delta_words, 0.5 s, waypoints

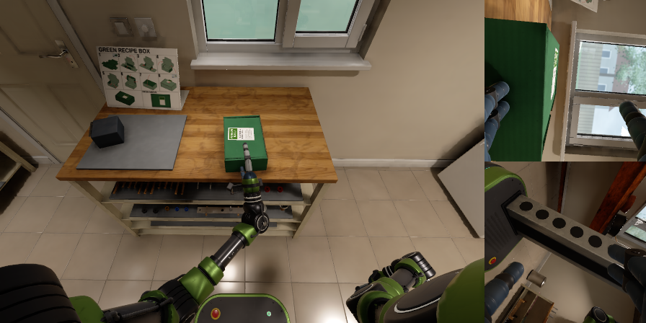R 427 898 41, -68 26 -69, 19 -84 -51, 92, tips 0 -55 145, 12 54 147, -12 54 147. L 10 630 505, -16 0 99, 1 -100 1, 122, tips 0 70 146, 12 -69 146, -12 -70 147. Base. Head 0 52. Camera 1558, 0 79 62, 100 0 0

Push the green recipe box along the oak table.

R right 0 tipaway 0 open 1t500500500i500500500m500500500 L left 6 away 40 tipaway 0 close 2t500501500i500501500m500504501 B500500500
